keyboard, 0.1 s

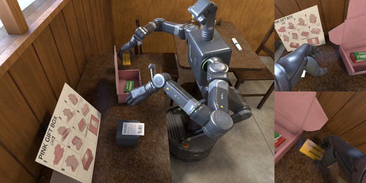R -89 796 1174, -6 100 -5, -99 -6 -12, 50, tips 15 10 124, 21 75 125, 4 75 125, -13 75 121, -27 72 109. L -10 747 712, -11 94 33, 96 1 29, 58, tips 15 -10 124, 21 -83 126, 4 -83 126, -12 -84 122, -27 -86 110. Base. Camera 899, 0 70 72, 100 0 0

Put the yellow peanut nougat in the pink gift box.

R> d7 r4 s24 x15 L> d1 r4 s12 i1 q1 x1
